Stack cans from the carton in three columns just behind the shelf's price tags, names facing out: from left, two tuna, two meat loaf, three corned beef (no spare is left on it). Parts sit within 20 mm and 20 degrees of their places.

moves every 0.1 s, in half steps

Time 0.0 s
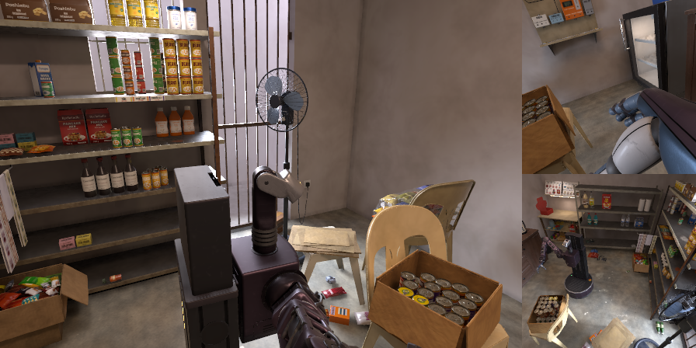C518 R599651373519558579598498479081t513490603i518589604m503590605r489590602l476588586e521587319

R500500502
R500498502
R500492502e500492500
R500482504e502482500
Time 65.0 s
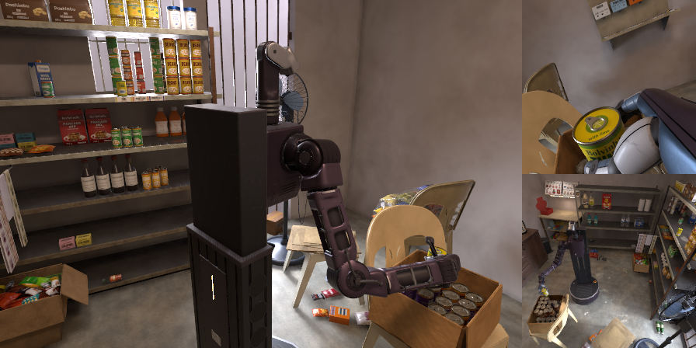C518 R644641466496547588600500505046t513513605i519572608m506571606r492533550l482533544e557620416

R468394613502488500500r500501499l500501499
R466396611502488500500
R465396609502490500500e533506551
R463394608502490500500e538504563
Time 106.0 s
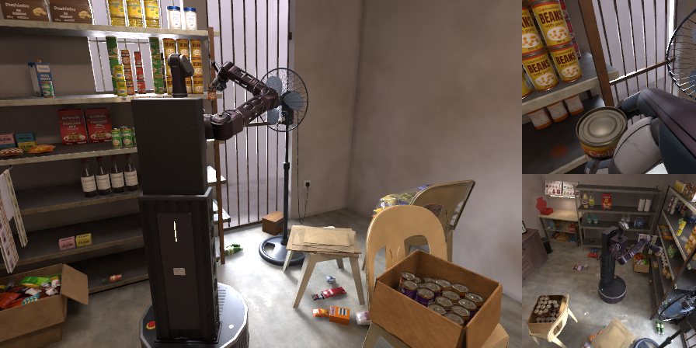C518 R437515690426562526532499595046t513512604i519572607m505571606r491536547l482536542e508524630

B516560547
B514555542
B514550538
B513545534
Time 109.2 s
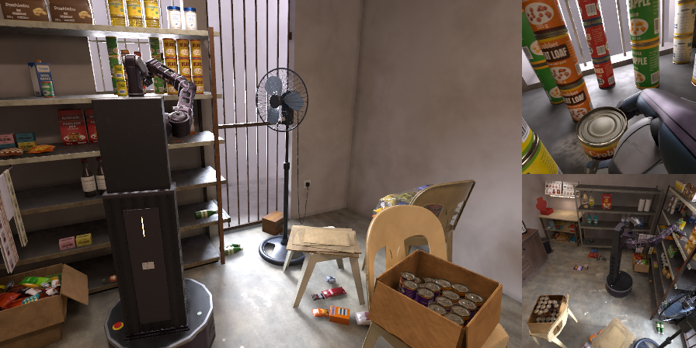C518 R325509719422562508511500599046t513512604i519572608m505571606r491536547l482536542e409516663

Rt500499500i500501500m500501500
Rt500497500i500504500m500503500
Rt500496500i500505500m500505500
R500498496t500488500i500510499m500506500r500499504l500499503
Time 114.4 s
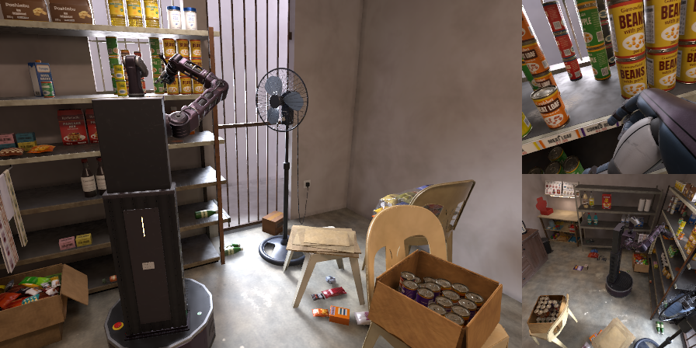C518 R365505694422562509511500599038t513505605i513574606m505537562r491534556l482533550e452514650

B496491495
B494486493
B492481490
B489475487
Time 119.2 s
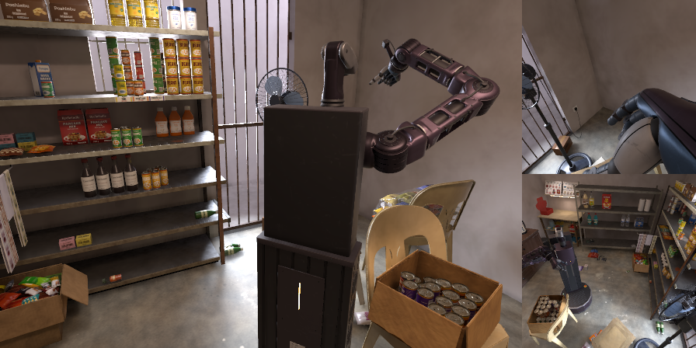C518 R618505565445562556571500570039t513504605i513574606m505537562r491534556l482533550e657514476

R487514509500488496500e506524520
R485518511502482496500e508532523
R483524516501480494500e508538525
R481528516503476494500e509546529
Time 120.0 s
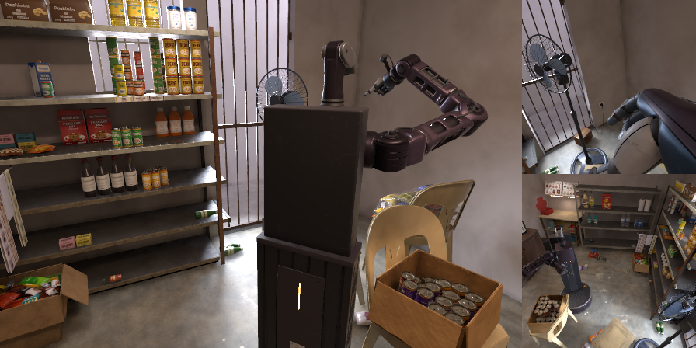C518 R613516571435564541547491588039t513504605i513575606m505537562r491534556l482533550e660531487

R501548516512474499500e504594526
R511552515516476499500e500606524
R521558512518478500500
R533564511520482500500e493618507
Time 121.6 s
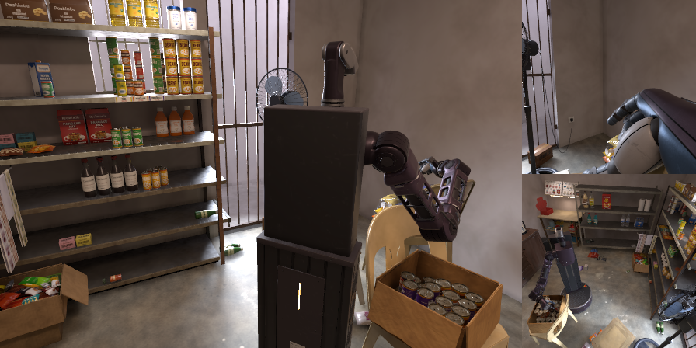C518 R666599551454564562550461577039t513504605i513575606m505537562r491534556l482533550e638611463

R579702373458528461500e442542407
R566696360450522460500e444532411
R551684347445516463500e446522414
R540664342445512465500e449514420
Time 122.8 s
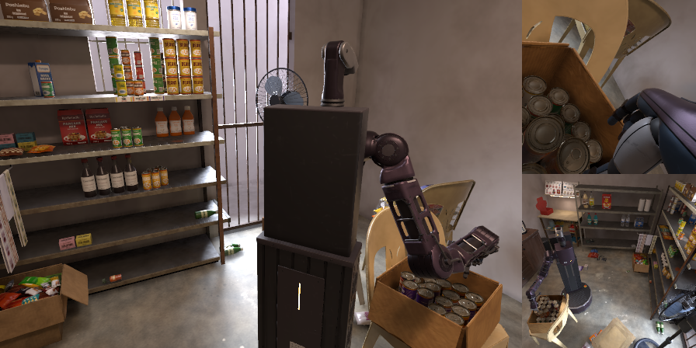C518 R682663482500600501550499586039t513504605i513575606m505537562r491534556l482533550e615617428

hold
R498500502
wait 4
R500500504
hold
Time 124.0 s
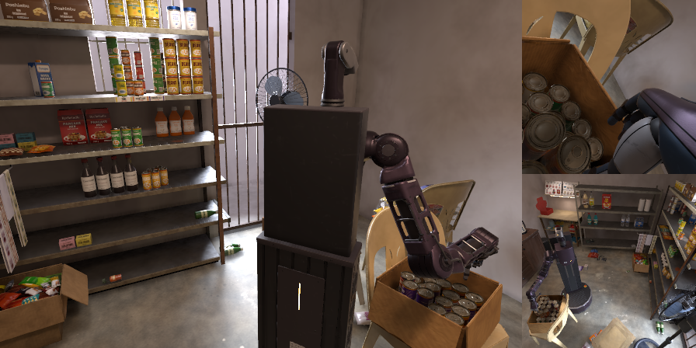C518 R683666482500600500551500586039t513504605i513575606m505537562r491534556l482533550e615618428

R497570508498502500500
R499562506
R498556504
R498550502
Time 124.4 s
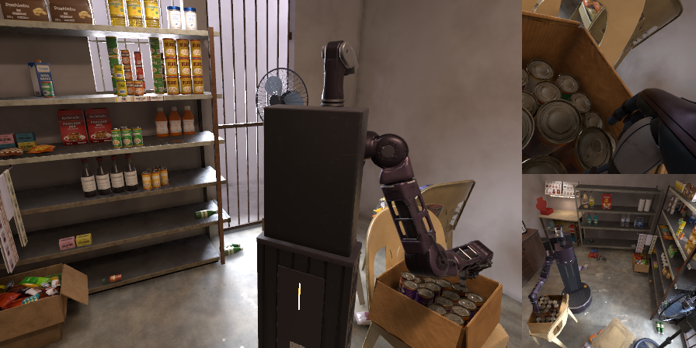C518 R682678483500600500551501586039t513504605i513575606m505537562r491534556l482533550e615619433

R498544502
R498538500
R498524500
hold
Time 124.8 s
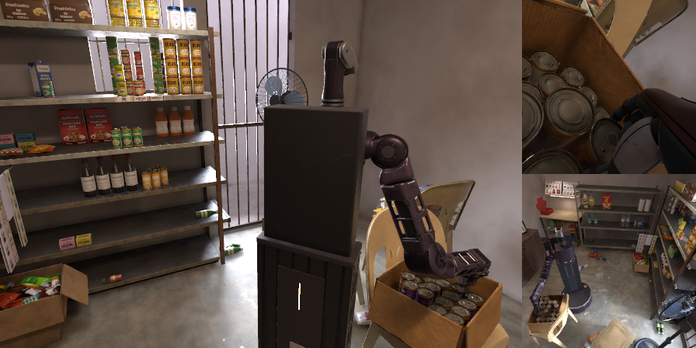C518 R682685483500600500551500586039t513504605i513575606m505537562r491534556l482533550e616620435

hold
Rt500504500i500496500
hold
Ri500496500
Rt500503500i500496500
Rt500503500i500501500
hold
Rt500504500i500493500r500500499l500500499
Rt501516498i501481498m500500498r500500498l500500498
Rt502527495i503471494m500500497r500500497l501500498
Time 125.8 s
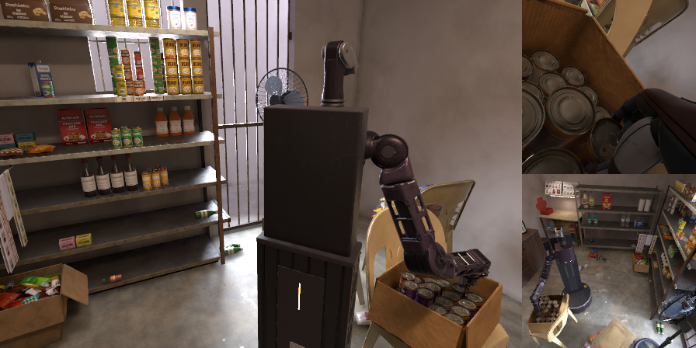C518 R682685483500600499551500586031t513509605i512569606m505537562r491534555l482533550e615620435

Rt502530493i503471493l501501498
R498496502t502532492i503469492m500500497r500500498l501501498
R498478502r500500498l501500498
R500454502m500500497r500500498l500500498
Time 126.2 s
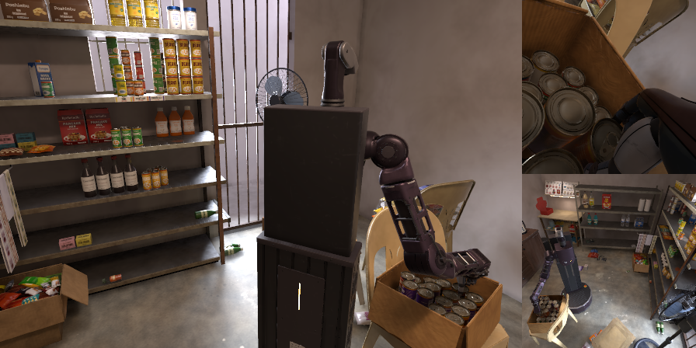C518 R682684483500600499551501586030t513510605i511568605m505537558r492534552l483533547e615620435

R500418500r500500498l500500498e494496476
R500396500
R498390500m500500498r500500498l500500498
R500400502
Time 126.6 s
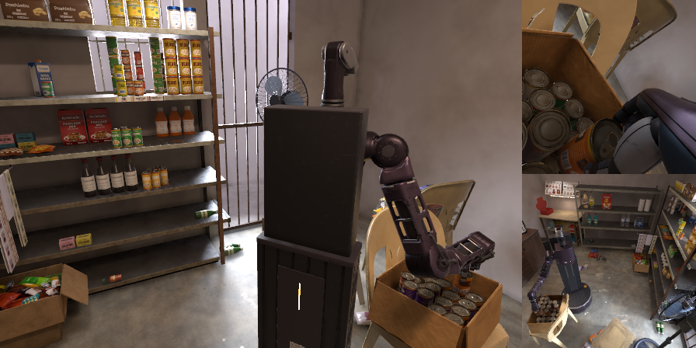C518 R682667483500600499551500586029t513511605i511568605m505537556r492534550l482533545e614618430

R498434502
Rt501531492i505469492m500501498r500501498l500501499
hold
R500498502
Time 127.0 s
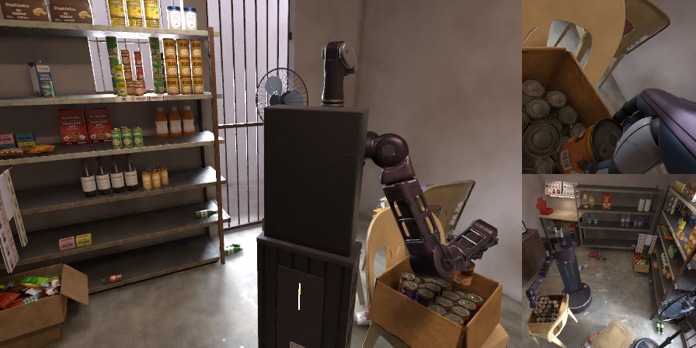C518 R682659483500600499551501586030t512511605i511568605m505538553r492534548l482534543e616617428

hold
hold
R489498507500480500500
R477500512502458498500
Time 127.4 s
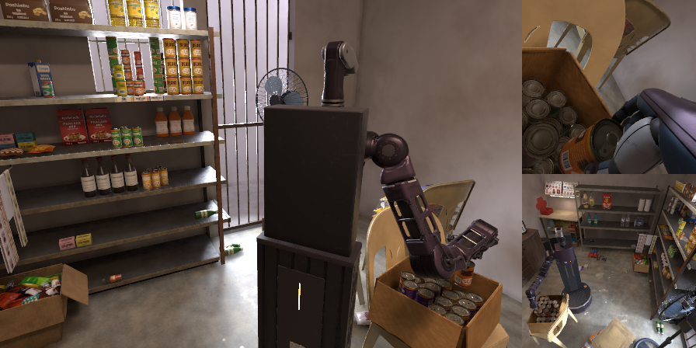C518 R682659483500600499551500586030t512511605i511568605m505538553r492535548l482534543e616617427

R465502517502440498500
R462502519500432500500
R460500522500428500500e551466486
R462502519500430502500e553466491
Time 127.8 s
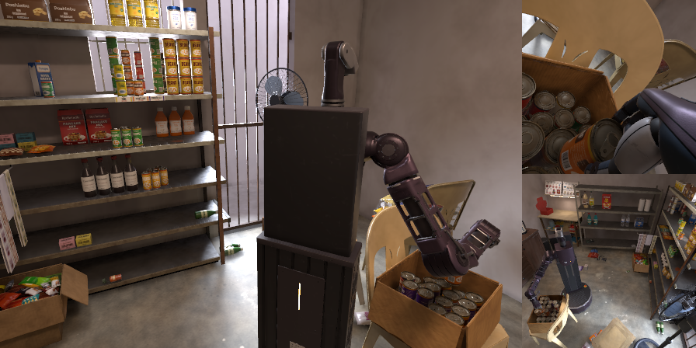C518 R676659486501600500515500599030t512511605i511568605m505538553r492535548l482534543e623612424

R469504515500446502500e546470494
R479508512500462502500e538476497
R489514507500480500500e522484500
R494518503t501524495i504476495r500501500e508496503
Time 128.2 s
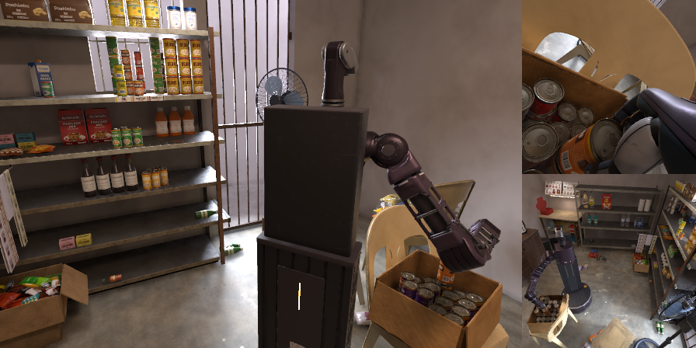C518 R671661489500600500480500598030t512511605i511568605m505538553r492535548l482534543e630607423

Rt500508499i501492499
R498504500t500499500i499501500r500499500
Rt501497500i499503500r500499500
Rt500495500i499505500
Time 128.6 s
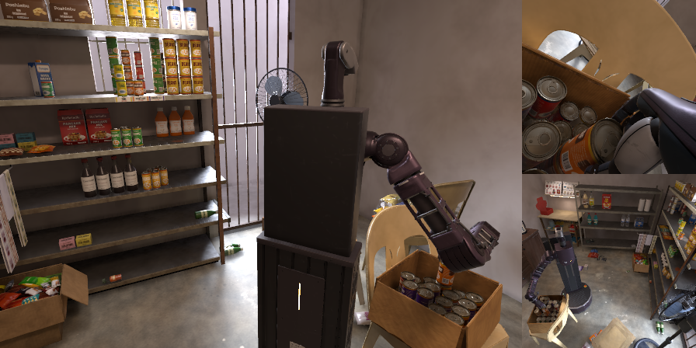C518 R671663489500600500480500598034t512508605i511571605m505538553r492534548l482534543e630608423

Rt501488500i501511500m500499504r500500503l500499502
Rt501491500i501509500m500499506r500499503l500499504
Rt501495500i501503500m500499506r500500506
Rm500500505r500500504
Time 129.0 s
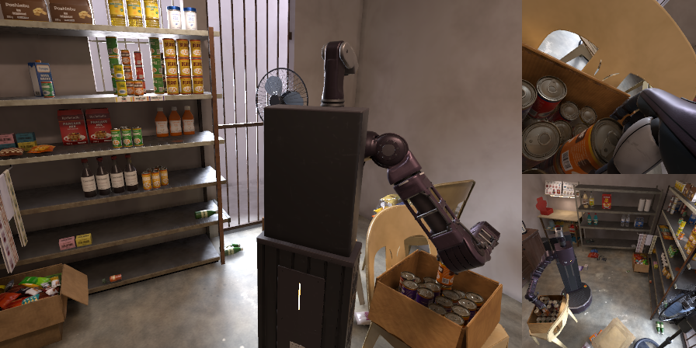C518 R671663489500600500480500598047t513499605i512580605m505537559r492533551l482533547e630608423

Rt500501500l500500501
R498500502500504500500m500500502r500500502l500500501
R498500502500520500500l500500501
R498500502500540500500t500501500m500500501l501499502
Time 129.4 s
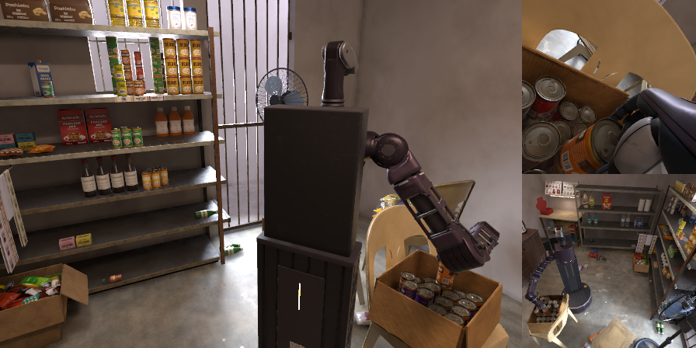C518 R671663489500600500484500599046t513499605i512579606m505536562r492534555l482533548e629608423

R498500500500558500500
R500500500500568500500
R500500502500572500500l500500501
R500498504500572498500e429540518
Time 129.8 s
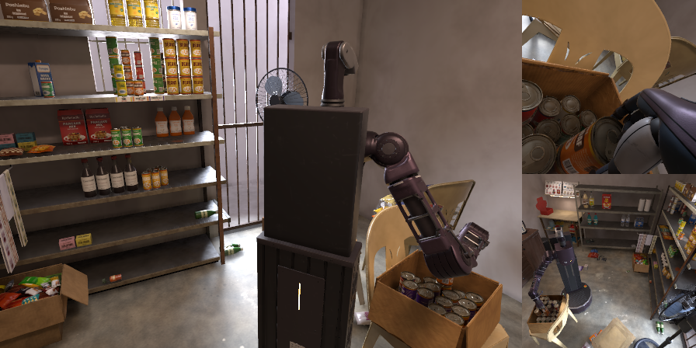C518 R671663489500600500525500597045t513500605i512579605m505537562r492534555l482532550e620612421

R498498502500572498500
R498500502500572500500
R498500502500564500500
R500500502498552500500t500504500i500496500
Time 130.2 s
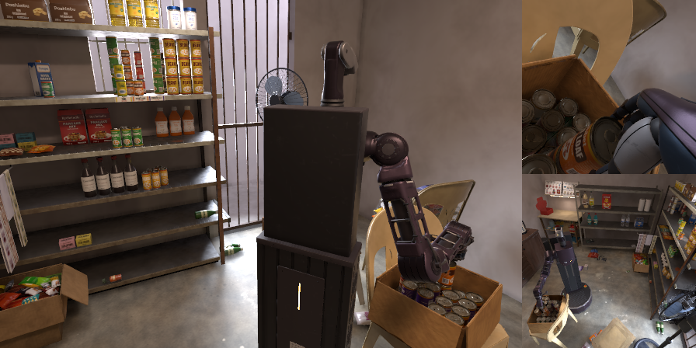C518 R671663489500600501565500576045t513500605i512579605m505537562r492534555l482532550e606620428

R498500502498532498500
Ri500496500
Rt500503500i500496500
Rt500503500i500496500
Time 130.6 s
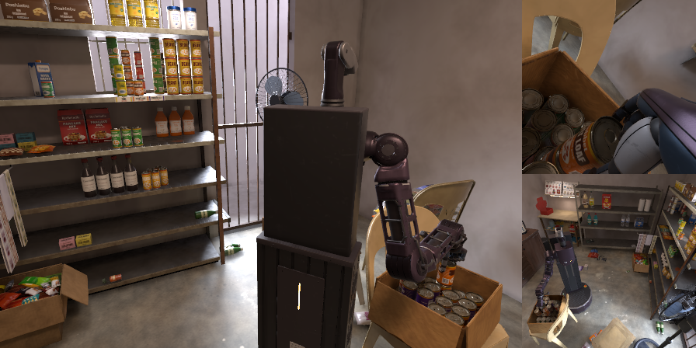C518 R671663489501600500575500566037t513505605i512572605m505537562r492534555l482532550e602622432

Ri500496500
Rt500503500i500496500
Rt500503500i500501500
Rt500503500
Rt500503500
Rt500503500
Rt500504500
Ri500495500
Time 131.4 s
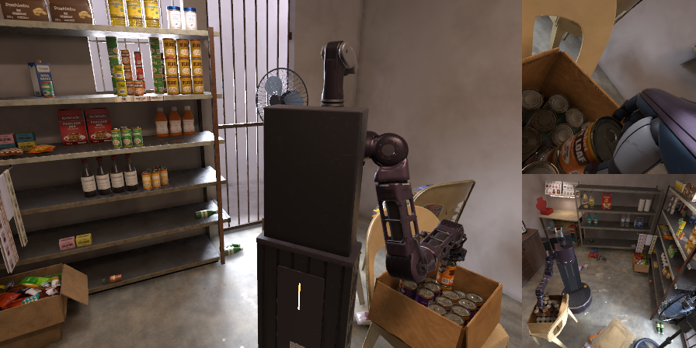C518 R671663489501600500575500566032t513510605i512573605m505537562r492534555l482532550e602622432

Rt501515498i502483499m500500498r500500498l500501498
Rt502526494i503473495m500500497l501500498
Rt502530492i503471494r500500497l501500498
R500498502t502531491i502469492m500500497l501500498
R500490502r500500498
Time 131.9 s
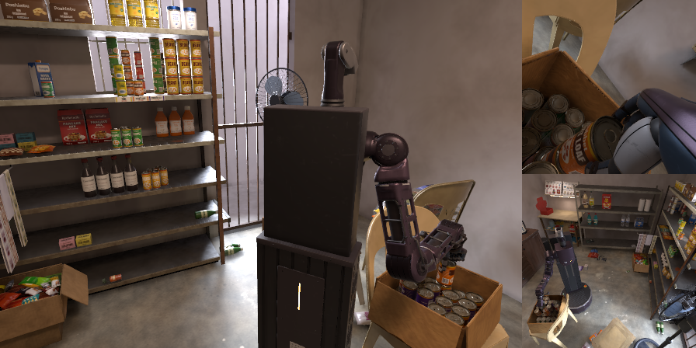C518 R671663489501600500575500566029t513512604i512570605m505537559r492534552l483533548e602622432

R500484502i504469493m500500497r500500498l500500498
Rr500500498l500500498
R498492500
Rm500500498r500500498l500500498
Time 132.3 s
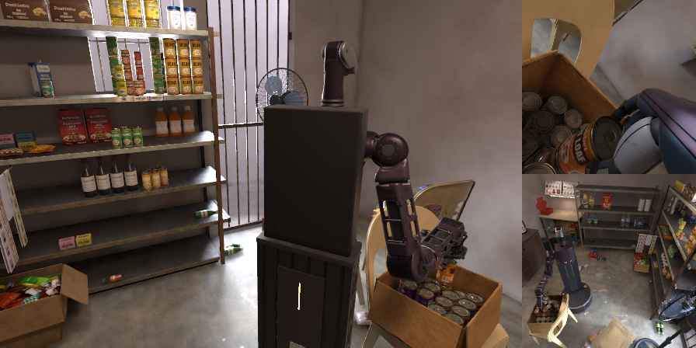C518 R671661490501600500575500566029t512512604i514570606m505537556r492534550l482533545e602622432

hold
hold
R498498500500480500500t503530492i501469492m500501498r499501499l500501499
R498498500500460502500
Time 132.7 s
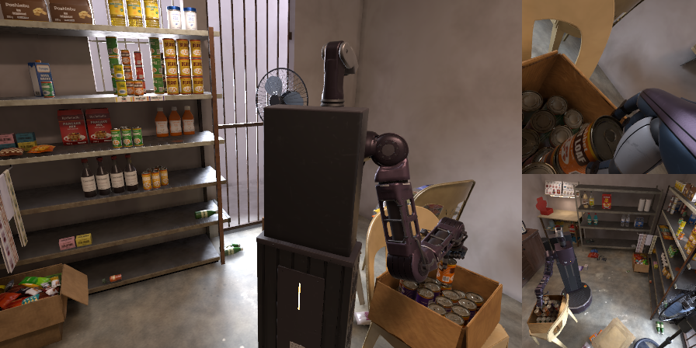C518 R671661490501600500575500567029t512512604i515570606m505537555r492533549l482533544e603622431

R500498500500442502500e562466452
R500498500500434502500t504531492r500501499l500501499
R500498500500430500500
R500498498500428500500
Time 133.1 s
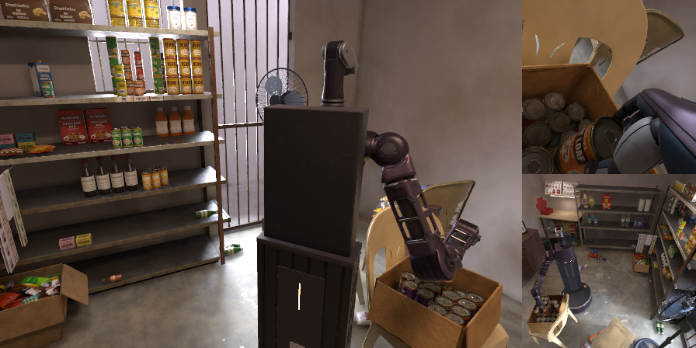C518 R671661489500600500545500589029t513512605i512570605m505538553r491535548l482534543e615615422

R500498498502428500500e571460486
R500498498502430502500
R500498500500430502500
R500498500500430500500t500531491r500501499
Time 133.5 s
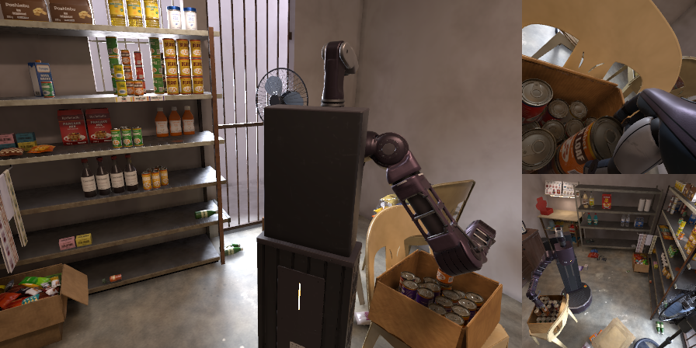C518 R671661489500600500501500600029t514512605i511570605m505538553r492535547l482535543e628608421

R500496500500436500500
R500498500500448500500e550472518
R500504500500466500500
R500512500t501524495i503476496
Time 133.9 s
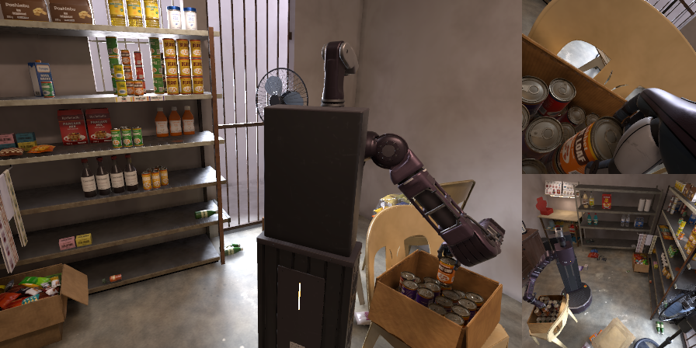C518 R672661489500600500460500592029t513512605i511570605m505538553r492536547l482535542e637603424

R496512502500494500500t500508499i501492500
Rt500499500i500501500
R498500500500500500500t500497500i500503500
Rt501495500i500505500
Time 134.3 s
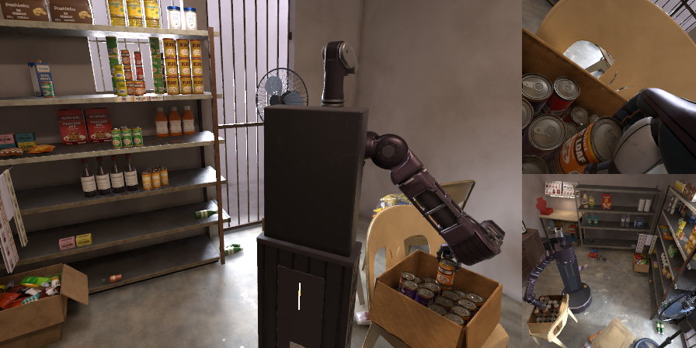C518 R671663489500600500458500591033t513510605i511572605m505538553r492536547l482535542e637603425

Rt500488499i500510500m500499504r500499503l500499501
Rt500491500i501507500m500499506l500499504
Rt500496500i501500500m500499506r500498506
Rt500501500m500500505r500499503l501499505
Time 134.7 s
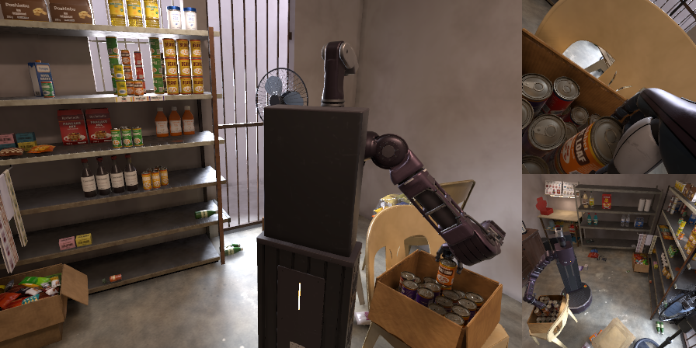C518 R671663489500600500458500591045t513500604i512580606m505536558r492534550l482534546e637603425

hold
R498494502t499495500i500505500m500500502r500500502l500499503e508492497
R500468502498502500500e521470482
R500444500498506504500t500494500i500505500m500500501e526456472
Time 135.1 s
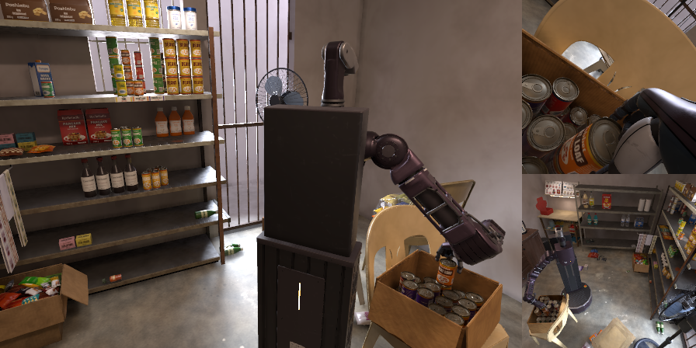C518 R671661489500600500459500591049t512497604i512582606m505536562r492534553l482532549e639601424

R501448494495524512500r500500502
R501472492494542523500
R503492488493556531500
R503498488493560535500
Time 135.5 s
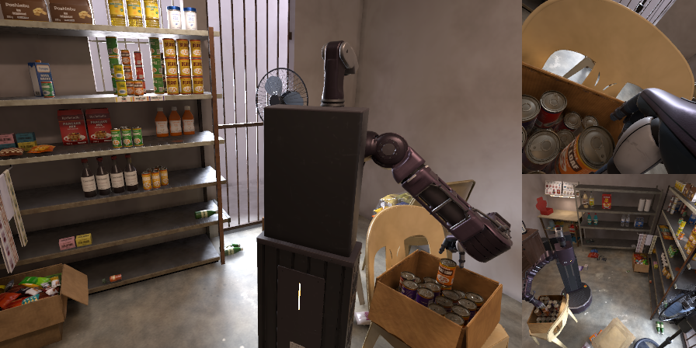C518 R672654487487599498480499598053t513494604i512583606m505536562r492534555l482532550e640597419

R505498486497560534500
R505500486499560534500
R503502484503562534500
R503502484507562534500
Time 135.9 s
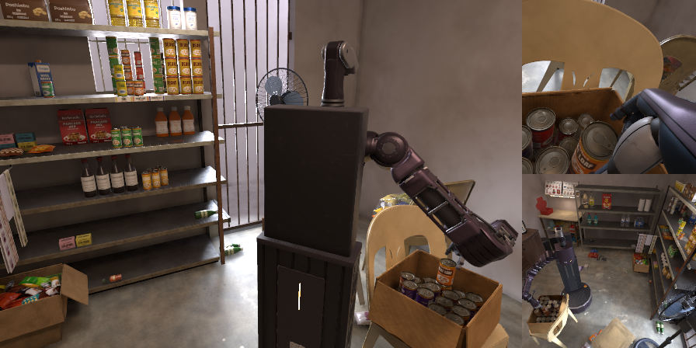C518 R672654485466594507520500598053t513494604i512583606m505536562r492534555l482532550e635599417

R502500482511562531500
R502500482515562531500
R500500482517562529500
R498502480521562528500
